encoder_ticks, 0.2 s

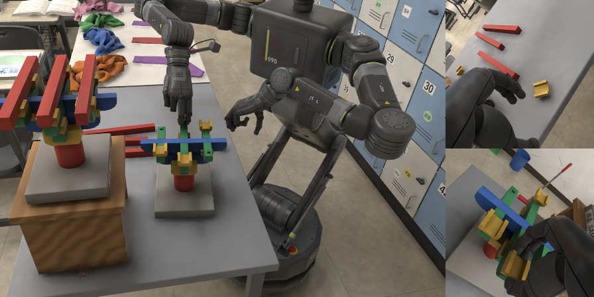R joints 106 38 -94 106 85 -56 24, 492 -52 1007, 2 -1 -100, 67 74 1, 29, tips 15 23 124, 23 68 125, 6 67 126, -10 42 56, -22 42 51. L joints 80 42 -83 139 61 -64 34, 302 26 913, 0 0 -100, -42 91 0, 58, tips 15 -10 124, 24 -83 126, 6 -83 125, -10 -40 66, -21 -39 59. Torso joints 262. Base. Camera 1124 593 1571, -63 -50 -60, -65 76 5
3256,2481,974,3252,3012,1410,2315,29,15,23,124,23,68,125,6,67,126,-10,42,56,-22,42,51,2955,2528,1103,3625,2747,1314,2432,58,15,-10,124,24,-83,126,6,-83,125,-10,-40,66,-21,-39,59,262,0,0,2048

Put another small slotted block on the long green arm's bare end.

3255,2481,974,3252,3010,1411,2316,28,15,22,124,23,68,125,6,67,126,-10,43,56,-21,42,51,2955,2528,1103,3625,2747,1314,2432,58,15,-11,124,24,-83,126,6,-84,125,-10,-40,66,-21,-39,59,262,0,0,2048
